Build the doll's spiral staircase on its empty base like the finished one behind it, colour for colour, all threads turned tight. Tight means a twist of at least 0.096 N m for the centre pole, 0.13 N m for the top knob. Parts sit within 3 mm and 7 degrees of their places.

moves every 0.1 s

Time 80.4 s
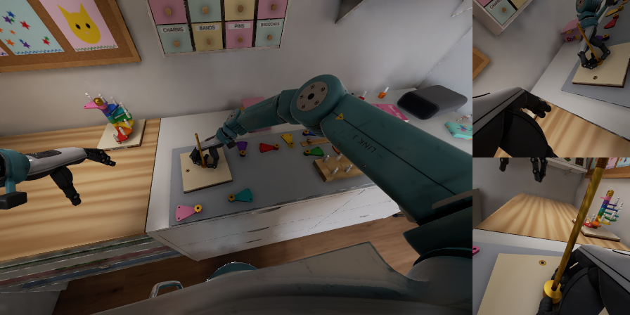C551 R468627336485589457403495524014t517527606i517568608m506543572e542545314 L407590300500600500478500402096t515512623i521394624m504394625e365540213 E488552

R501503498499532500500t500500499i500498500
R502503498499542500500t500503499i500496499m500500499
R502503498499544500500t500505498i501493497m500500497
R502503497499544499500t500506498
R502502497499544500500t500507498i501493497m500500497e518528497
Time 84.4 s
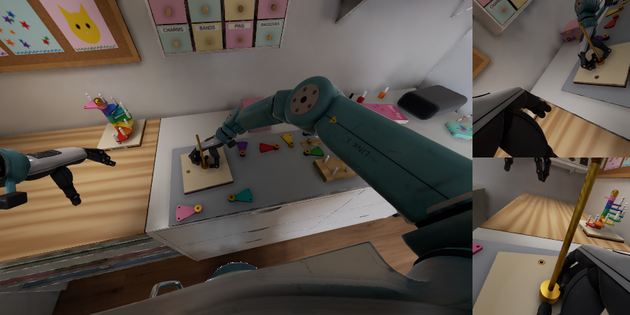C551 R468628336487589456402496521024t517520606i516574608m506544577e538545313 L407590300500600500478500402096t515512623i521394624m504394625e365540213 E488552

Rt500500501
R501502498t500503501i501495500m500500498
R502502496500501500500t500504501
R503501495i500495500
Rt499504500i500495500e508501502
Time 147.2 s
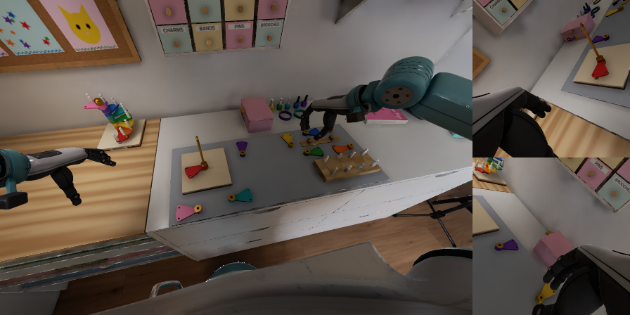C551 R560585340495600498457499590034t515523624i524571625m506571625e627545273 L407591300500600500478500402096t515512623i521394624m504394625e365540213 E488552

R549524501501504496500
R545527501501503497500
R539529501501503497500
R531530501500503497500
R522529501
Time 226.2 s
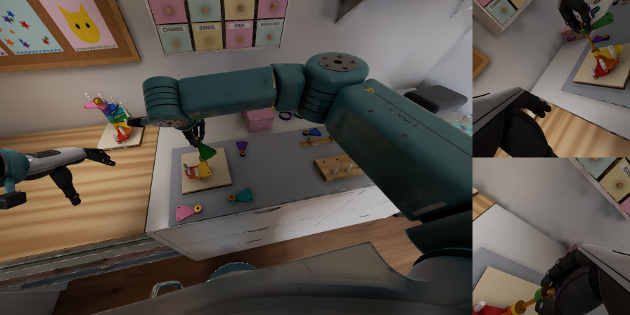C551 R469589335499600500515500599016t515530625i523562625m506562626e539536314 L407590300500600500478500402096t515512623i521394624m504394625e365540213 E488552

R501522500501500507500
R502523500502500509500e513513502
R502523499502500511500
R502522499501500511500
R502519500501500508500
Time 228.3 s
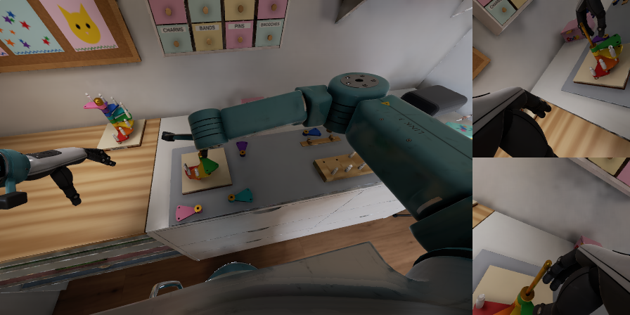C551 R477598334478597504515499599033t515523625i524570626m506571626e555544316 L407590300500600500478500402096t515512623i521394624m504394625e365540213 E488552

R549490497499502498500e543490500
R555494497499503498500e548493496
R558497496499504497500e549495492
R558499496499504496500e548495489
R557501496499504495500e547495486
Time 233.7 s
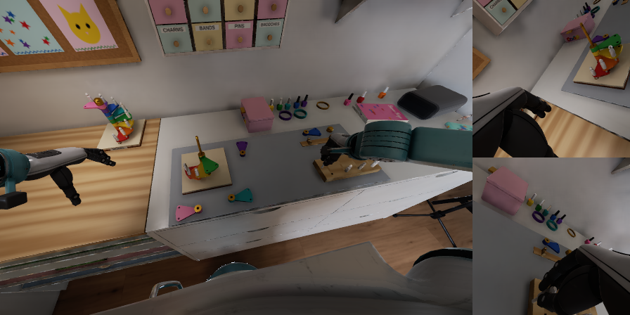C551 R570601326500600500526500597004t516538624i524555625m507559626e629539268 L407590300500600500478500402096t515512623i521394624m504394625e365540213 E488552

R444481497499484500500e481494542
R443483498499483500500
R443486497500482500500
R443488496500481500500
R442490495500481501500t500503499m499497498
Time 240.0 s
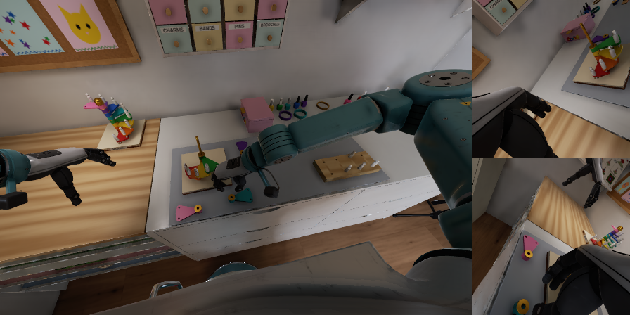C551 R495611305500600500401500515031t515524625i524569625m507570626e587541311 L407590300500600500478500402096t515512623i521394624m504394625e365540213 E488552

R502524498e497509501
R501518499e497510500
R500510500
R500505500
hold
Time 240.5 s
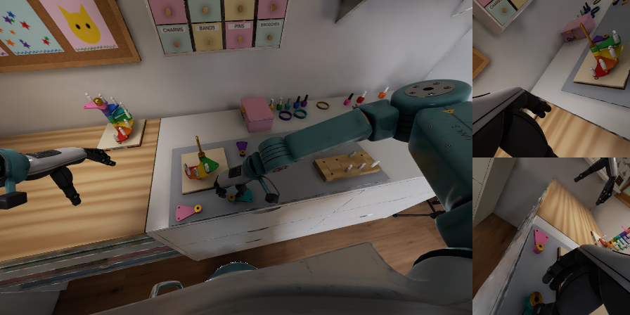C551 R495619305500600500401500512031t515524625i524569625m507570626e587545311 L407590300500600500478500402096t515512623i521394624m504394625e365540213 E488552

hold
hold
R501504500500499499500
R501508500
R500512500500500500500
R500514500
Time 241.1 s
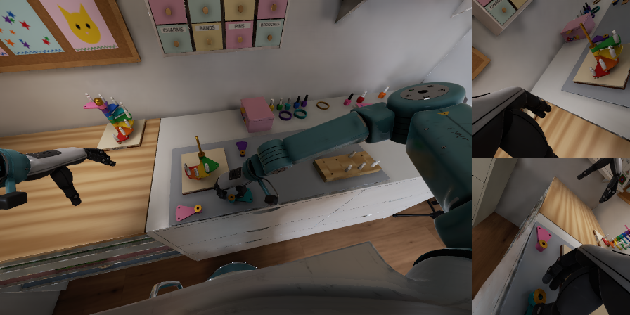C551 R495623305500600500401500511031t515524625i524569625m507570626e586547311 L407590300500600500478500402096t515512623i521394624m504394625e365540213 E488552

R500511500
R500508500
hold
hold
hold
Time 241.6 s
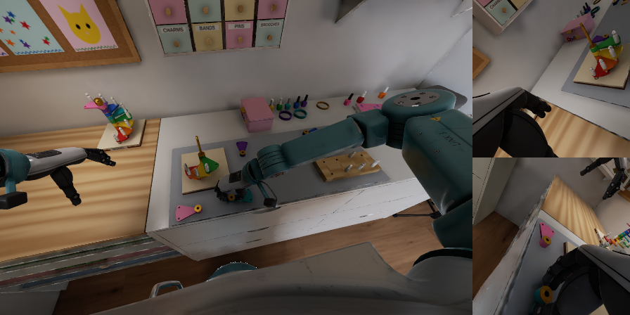C551 R495626305500600500401500511031t515524625i524569625m507570626e586549311 L407590300500600500478500402096t515512623i521394624m504394625e365540213 E488552

Rt500506500i500495500m499494500
hold
Rt500506500i500495500m500494500
Rt500507499i500495500m500494499
Ri500495500m500498499
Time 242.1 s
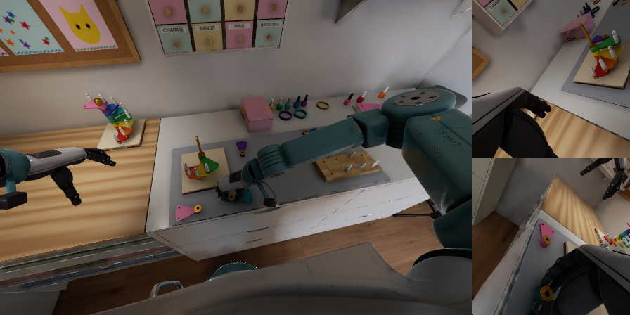C551 R495626305501600500401500511021t515528625i524563625m506564626e586549311 L407590300500600500478500402096t515512623i521394624m504394625e365540213 E488552

Rt500506499i500495500m500499499
Rt500501499i499499499m500498499
Rt500505499i499498499m500495499
Rt501509498i499496499m500493498
Ri499496499
Ri499496499
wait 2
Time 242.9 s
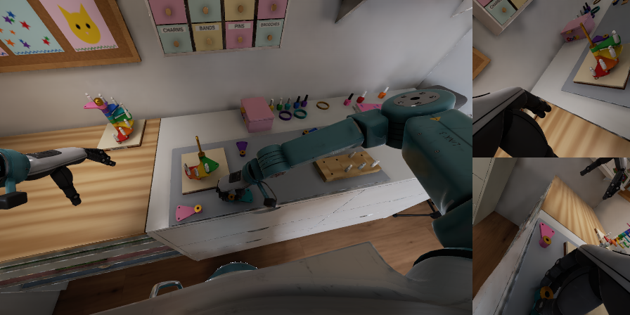C551 R495626305500600500401500511016t515531624i524561625m507563626e586549311 L407590300500600500478500402096t515512623i521394624m504394625e365540213 E488552

R501497500
R500490500
R498476502500502500500
R497463504500505500500
R495452507500509500500e502472502
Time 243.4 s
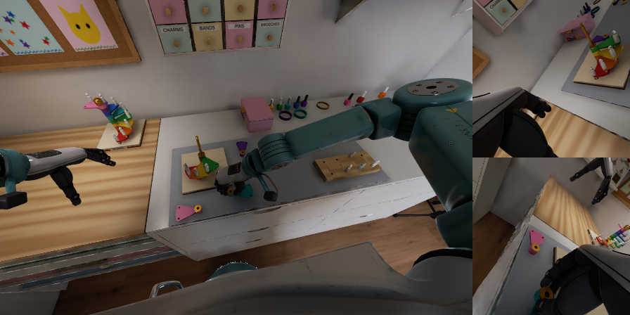C551 R495614306500600500401500516016t516531625i524561625m507563626e587544311 L407590300500600500478500402096t515512623i521394624m504394625e365540213 E488552

R493445511500512500500e499468502
R490444515500514500500e495469502
R487446518500516500500e490468503
R484449522500517500500
R481453527500518499500
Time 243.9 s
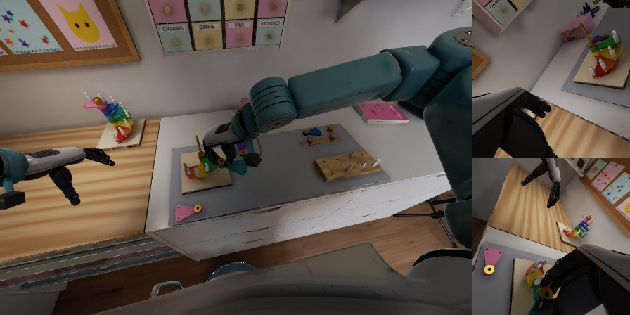C551 R488585315501600500410500543016t516531625i524561625m507563626e583527312 L407590300500600500478500402096t515512623i521394624m504394625e365540213 E488552

R479460530500516500500
R478468531500514500500
R479478531501511500500
R480486529501508500500
R483495525501506500500e479496502
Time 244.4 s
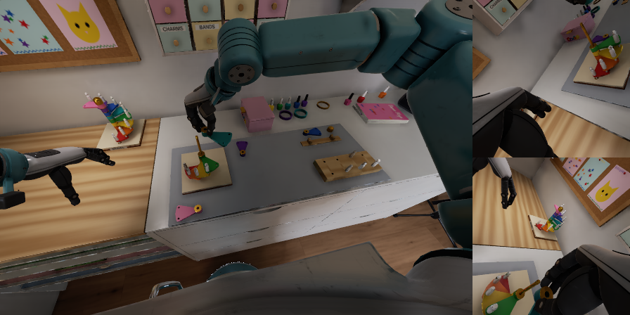C551 R478572330501600500421501561016t516531625i524561625m507563626e570519314 L407590300500600500478500402096t515512623i521394624m504394625e365540213 E488552

R486502521500504500500
R490508515
R494512509t500509497
R497510505
R499507501
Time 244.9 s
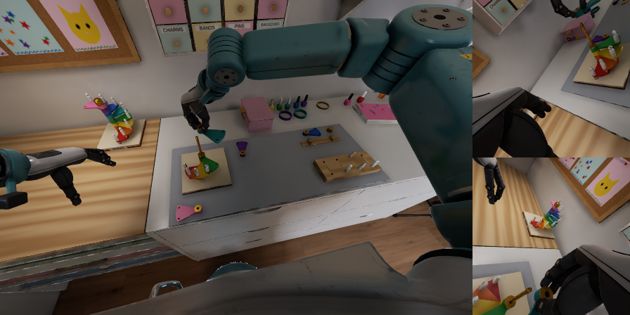C551 R473577337501600500423501563016t516531624i524561625m507563626e564522315 L407590300500600500478500402096t515512623i521394624m504394625e365540213 E488552

R500504500
hold
R500500500
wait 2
R498500499
R496501498500499499500
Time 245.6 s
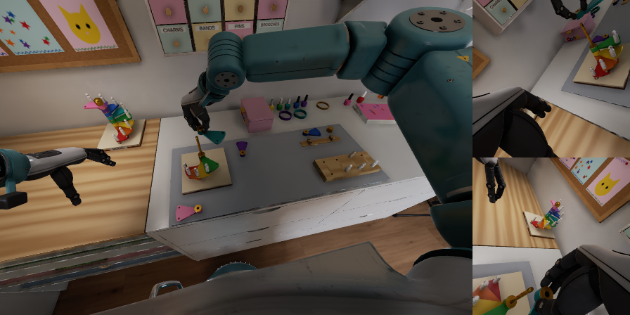C551 R473578337501600500423501563016t516531624i524561625m507563626e564523315 L407590300500600500478500402096t515512623i521394624m504394625e365540213 E488552

R493502497500498498500
R491502496500497498500
R492502496499497498500
R494502497499497499500t499507498i500498499m499496498
R497504499t499506499
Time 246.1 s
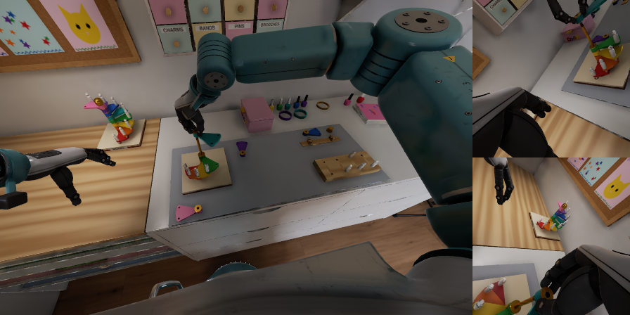C551 R469579335504600499420504560016t515531624i524560625m506563626e560523316 L407590300500600500478500402096t515512623i521394624m504394625e365540213 E488552

R498505499m500496499
R499507500
R500509500t500508498
R501508500m500494498
R501506500t500509497
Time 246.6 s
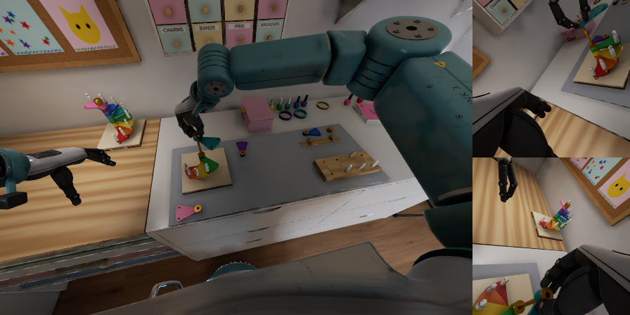C551 R469583335504600499420504559016t515531624i524560625m507563626e559525316 L407590300500600500478500402096t515512623i521394624m504394625e365540213 E488552

R500504500t500507498m499495498
Rt499506499i500499500
hold
Rm500496498
Rt500506498
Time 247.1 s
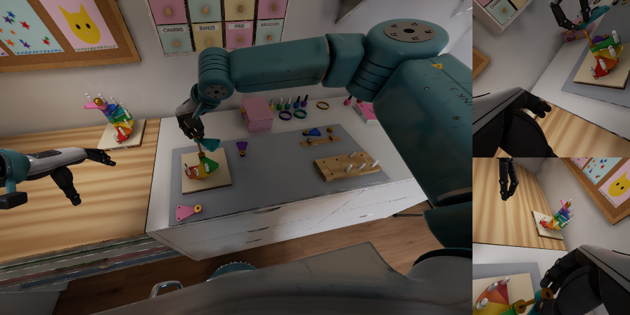C551 R469584335504600499420504559016t515531625i524560625m506563626e559526316 L407590300500600500478500402096t515512623i521394624m504394625e365540213 E488552

hold
hold
R500501500501500500500
R500504500502500500500
R500508499503499501500e502500500
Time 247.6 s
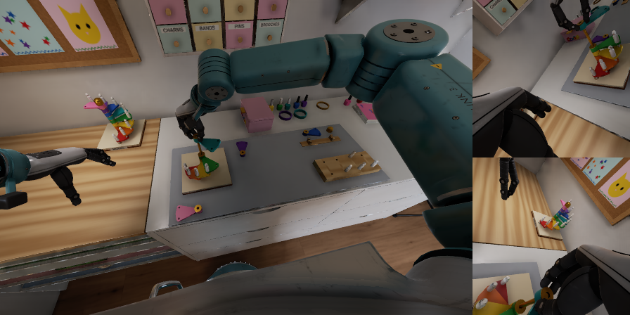C551 R469584335504600500419503559016t515531624i524560625m506563625e559526316 L407590300500600500478500402096t515512623i521394624m504394625e365540213 E488552

R500513499503498502500
R501517499502497501500
R501521499501496500500
R500522500500495500500
R500522500500495500500
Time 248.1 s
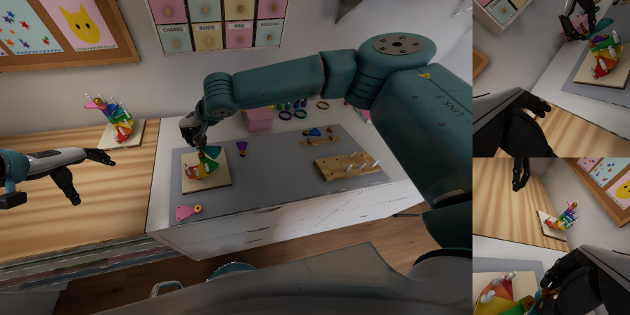C551 R469594335502600504416500554016t515531624i524560625m506563626e560531317 L407590300500600500478500402096t515512623i521394624m504394625e365540213 E488552

R500519500500496500500
R500515500
R500509500
R500506500
hold
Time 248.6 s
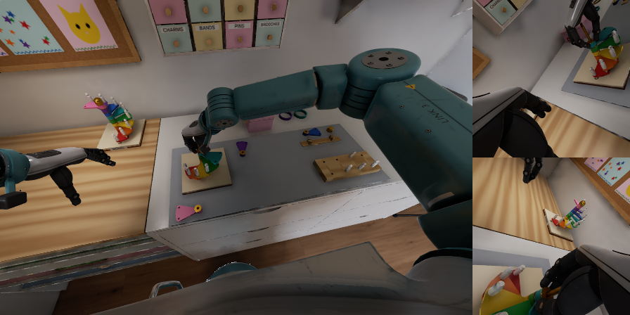C551 R469600335502600504414500551016t515531624i524560625m506563626e560535317 L407590300500600500478500402096t515512623i521394624m504394625e365540213 E488552

hold
R500500500500499500500
hold
hold
Rt499504499m500497499
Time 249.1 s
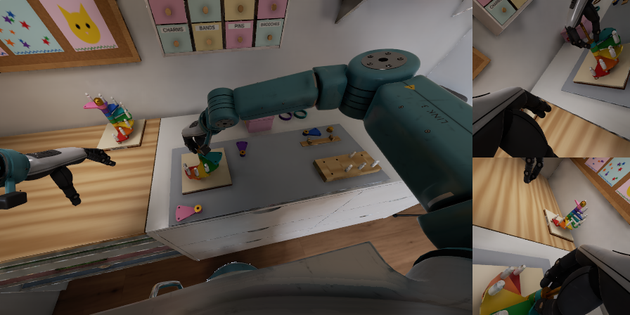C551 R469601335502600504414500550016t515531624i524560625m506563625e560535317 L407590300500600500478500402096t515512623i521394624m504394625e365540213 E488552

Rt500501500i500499500m500499500
R500499500t500499500i500501500m500501500
R500497499t500499500i500502500m500501500
R500491499t500498500i500503500m500502500
R500484499t500498500i500503500m500503500e502486499
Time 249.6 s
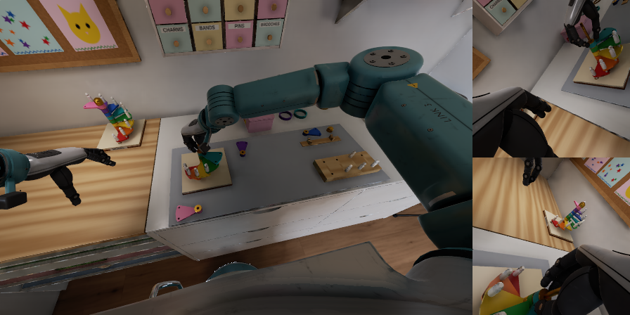C551 R469598334502600504414500550020t515529624i524563625m506565626e560535317 L407590300500600500478500402096t515512623i521394624m504394625e365540213 E488552

R500473500t500494500i500507500m500506500
R502464500500501500500i500508500m500506500
R511459499500503500500
R521459499500506500500t500498500
R535466499500509500500
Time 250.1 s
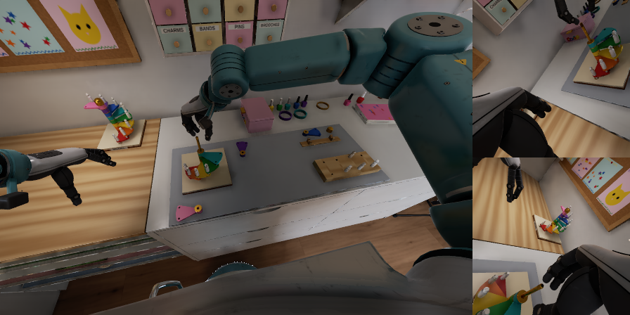C551 R475579334502600504417499556033t515523624i524571625m506571626e566524315 L407591300500600500478500402096t515512623i521394624m504394625e365541213 E488552

R547475499499511500500e542483490
R554483498499514500500e546487486
R557489498499516500500e547492483
R558493498499518500500e547496480
R558495498499519500500
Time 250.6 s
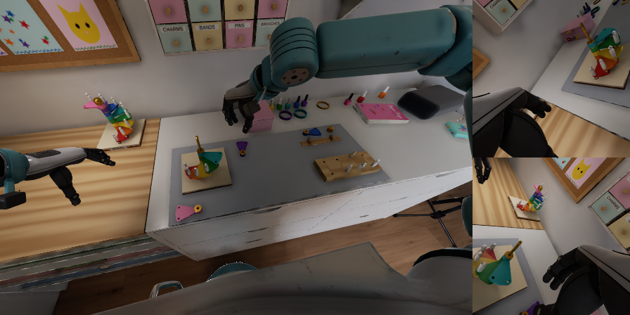C551 R504571333502600503436499577033t515523624i524571625m506571626e590518307 L407590300500600500478500402096t515512623i521394624m504394625e365540213 E488552

R559498498499520499500
R559501498499521499500
R559502499500522500500
R559504499500522500500e537508468
R558506498499522500500
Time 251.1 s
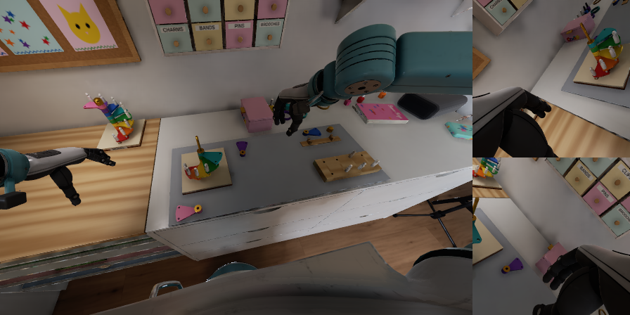C551 R536572332502600501470499595033t515523624i524571625m506571626e612522292 L407590300500600500478500402096t515512623i521394624m504394625e365540213 E488552

R558508498499522500500
R558511498499522500500
R557512498500522500500
R556514498500521499500
R555517498500520499500
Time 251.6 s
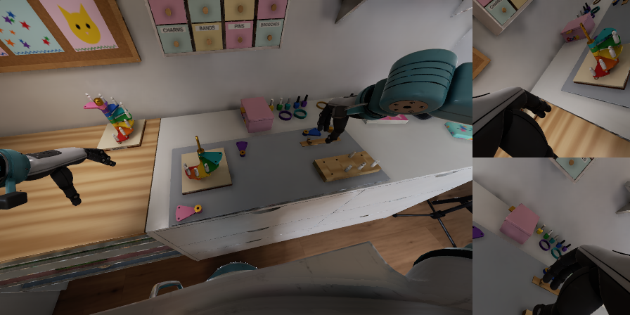C551 R566578331501600500510500600033t515523624i524571625m506571626e627532273 L407590300500600500478500402096t515512623i521394624m504394625e365540213 E488552

R554521498499519500500
R553524498500518500500
R550528498500516500500
R545531499500514500500e505513472
R538533499500512500500
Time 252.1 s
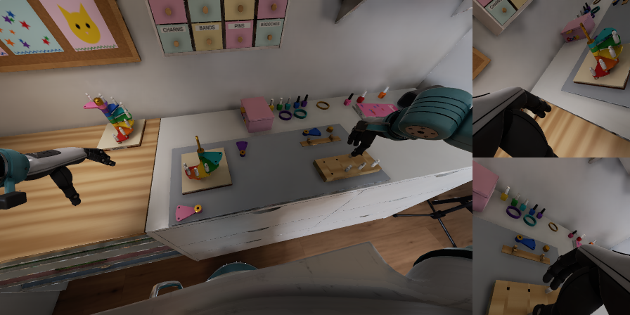C551 R593592330500600499539501592033t515523624i524571625m506571626e633539255 L407590300500600500478500402096t515512623i521394624m504394625e365540213 E488552

R530532499500509500500
R521530499500506500500
R514527499501504499500
R508522500
R503517500500500500500
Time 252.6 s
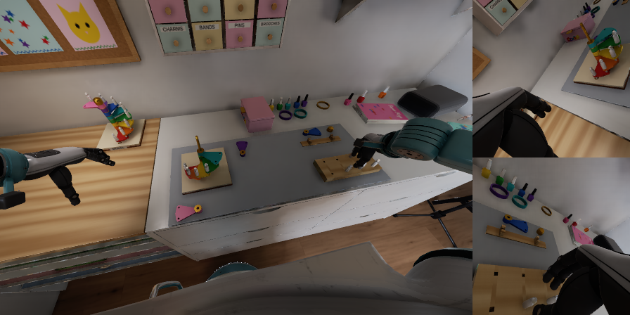C551 R601607330501600500546500589033t515523624i524571625m506571626e633541251 L407590300500600500478500402096t515512623i521394624m504394625e365540213 E488552

R501510500
R501505500
hold
hold
hold
R500502500t500506500i499495500m500494499
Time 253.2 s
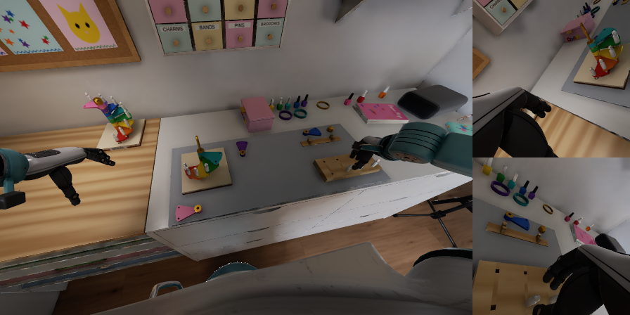C551 R602609330500600500546500589033t515523624i524571625m506571626e633541251 L407590300500600500478500402096t515512623i521394624m504394625e365540213 E488552

R500505500
R501508500i500495500m500494500
R501510500t500504500i500495500m500495500
R501513500t500504500i500495500m500495500
R500516500t500504500i500495500m500495500
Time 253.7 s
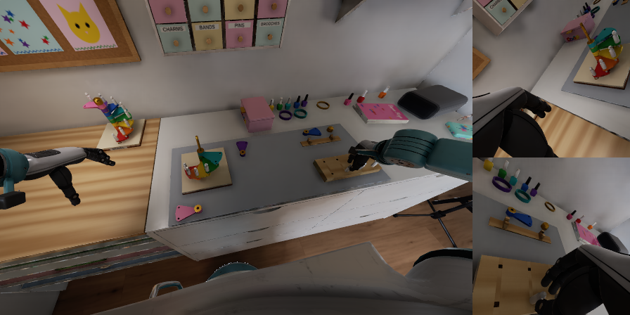C551 R602613330500600499546500589018t515530624i524563625m506563625e633540253 L407590300500600500478500402096t515512623i521394624m504394625e365540213 E488552

R500515500t500504500i500495500m500495500
R500512500t500504500i500495500m500495500
R500507500t500504500i500495500m500495500
R500503500t500504500i500495500m500495500
Rt500505500i500494500m500495500
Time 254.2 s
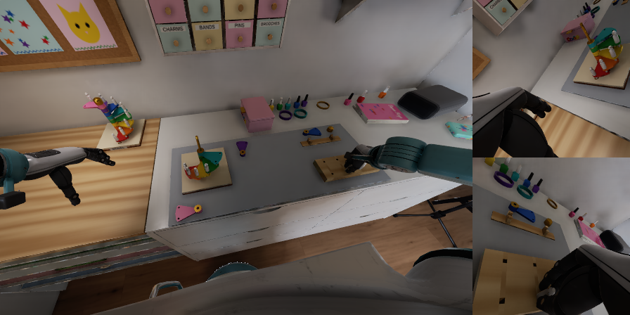C551 R602618330500600500546500589006t515535625i524556626m506555626e633540256 L407590300500600500478500402096t515512623i521394624m504394625e365540213 E488552

Rt500502499i500499499m500499499
Rt500504499i499499499
hold
hold
Rt501503499
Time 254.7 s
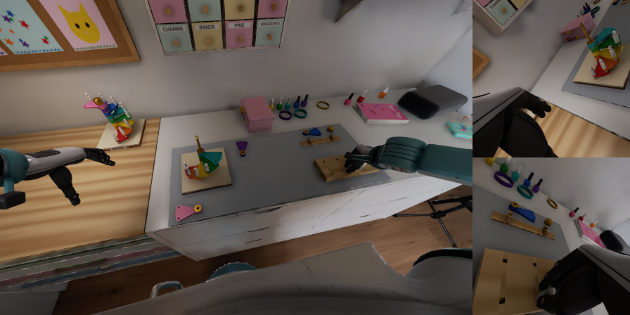C551 R602619330500600499546500589005t515536625i524556626m506556625e633540256 L407590300500600500478500402096t515512623i521394624m504394625e365540213 E488552

hold
hold
hold
hold
hold
R500496500
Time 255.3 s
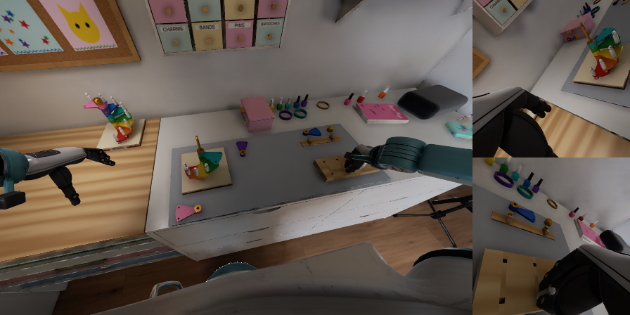C551 R602618330500600499546500589005t515536624i524556626m506556625e633540256 L407590300500600500478500402096t515512623i521394624m504394625e365540213 E488552

R499491500
R496483500
R491476500500498500500
R478470499500494500500
R467467499500490500500
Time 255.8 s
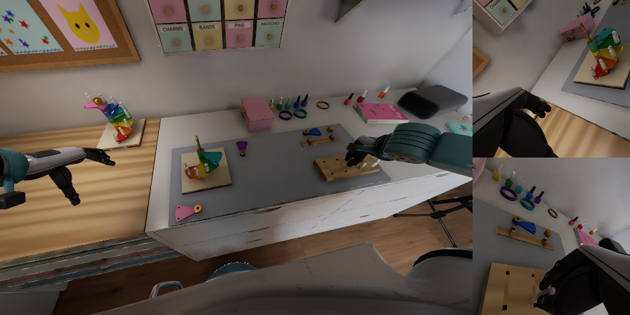C551 R595607330500600500541500591005t515536624i524556626m506556625e633540254 L407590300500600500478500402096t515512623i521394624m504394625e365540213 E488552

R457468499500487500500
R451473499500484500500
R448477498500481500500
R446480498499479500500
R445484498499477500500e488490535
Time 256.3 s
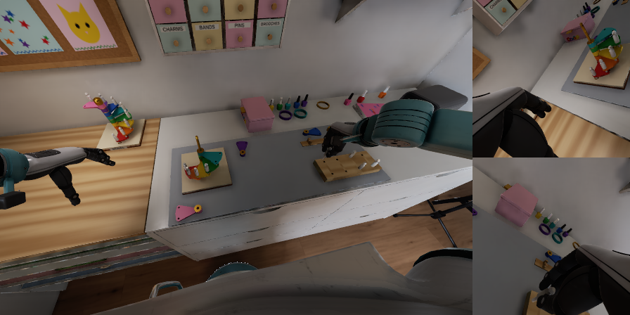C551 R568593329501600500509500600005t515536624i524556626m506556625e630537265 L407590300500600500478500402096t515512623i521394624m504394625e365540213 E488552

R444486499500476501500e486487535
R444487499500475501500
R444489498500475500500
R443491498500475500500
R443492498500475501500e471486537
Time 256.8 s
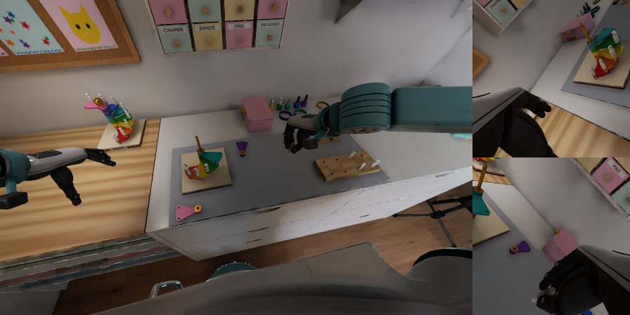C551 R538588328501600500463501593005t515536624i524556626m506556625e620531286 L407590300500600500478500402096t515512623i521394624m504394625e365540213 E488552

R443493498500475501500
R443494498500476501500
R443495499500478501500t499502499
R444497499500479501500
R446499498500481501500e458494526
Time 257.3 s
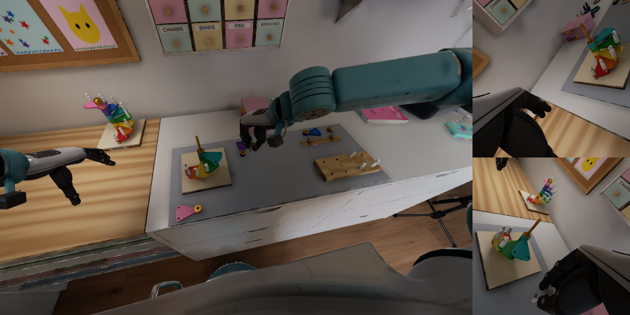C551 R508585327501600500428501570005t515536624i524556626m506556625e600526304 L407590300500600500478500402096t515512623i521394624m504394625e365540213 E488552

R450500498500484501500e458494522
R456501499500488500500
R462503499500491500500
R469504499500493501500
R475506499500496501500
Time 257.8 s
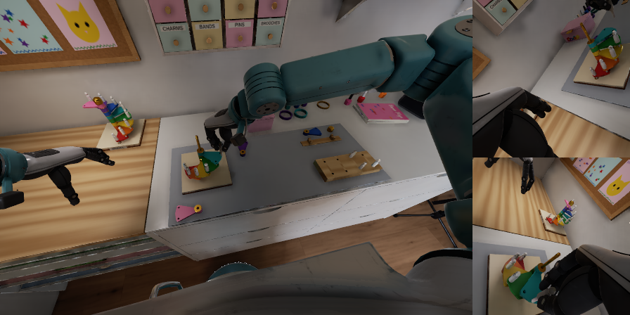C551 R487586326501600500417501555005t515536624i524556626m506556625e580524312 L407589300500600500478500402096t515512623i521394624m504394625e365540213 E488552

R482509499500498501500
R489511500
R495510500
R499508500
R500504500501500500500
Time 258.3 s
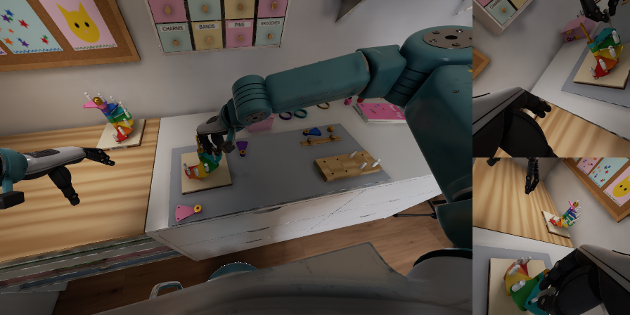C551 R483590325500600500416500554005t515536624i524556626m506556625e575527314 L407589300500600500478500402096t515512623i521394624m504394625e365540213 E488552

hold
hold
Rt501503499
hold
hold
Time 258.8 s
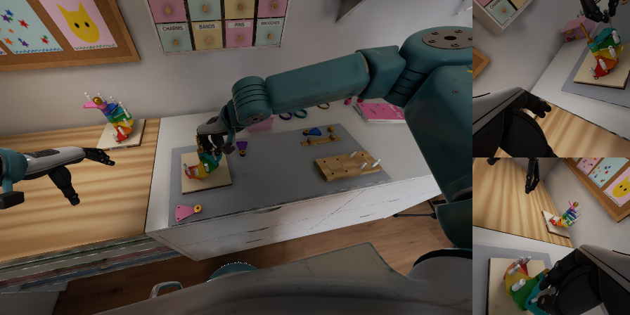C551 R483591325500600501416500554005t515536624i524556626m506556625e575528314 L407589300500600500478500402096t515512623i521394624m504394625e365540213 E488552

R501501500
R501502500
R501503499500500501500
R501503499
R501504500
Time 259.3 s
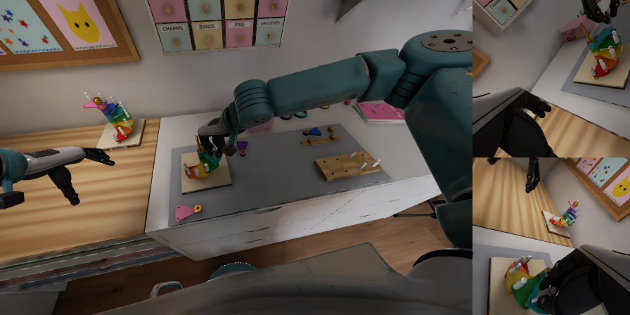C551 R483592325499600501416499554005t515536624i524556626m506556625e576529314 L407589300500600500478500402096t515512623i521394624m504394625e365540213 E488552

R500506500e498501500
R500507500e499501500
R500508500e499503500
R500509501
R500509501
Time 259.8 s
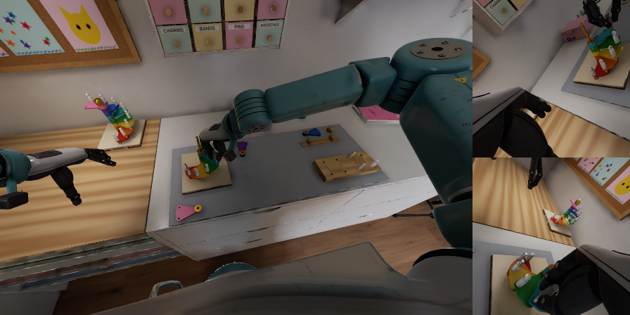C551 R483597326499600501416499554005t515536624i524556626m506556625e575531315 L406591300500600500478500402096t515512623i521394624m504394625e365540214 E488552

R501508501
R501506501
R501505501
R500503501
Rt500501500
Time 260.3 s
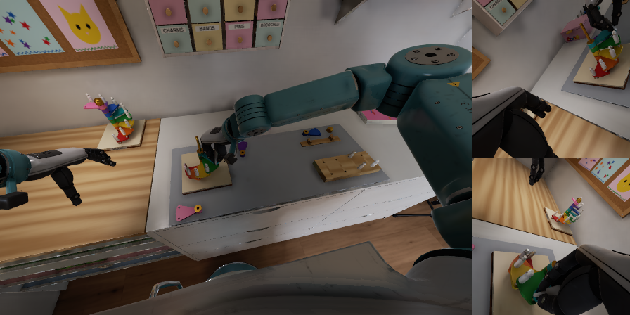C551 R483600326499600501416499554003t515538623i523555625m506555625e575533315 L407591300500600500478500402096t515512623i521394624m504394625e365540213 E488552

hold
hold
R500499500m500499500 L500498500500502500500
R500498500 L500496500500504500500
R500496500501500500500 L500492500500507500500
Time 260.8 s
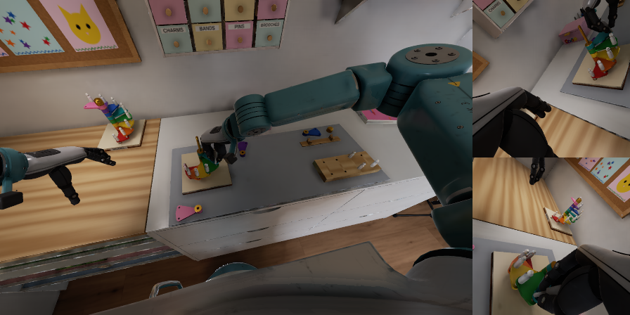C551 R483599326499600501416499554002t515538624i523555625m506555625e575533315 L407589300500600500474500403096t515512623i521394624m504394625e365540213 E488552

R500495499503499500500 L500490500500510499500
R499496499506498500500 L500488500500512500500
R499497499509497500500 L500488500500513500500
R500499498511496500500 L500487500500513500500
R500499498513496500500 L500488500500513500500
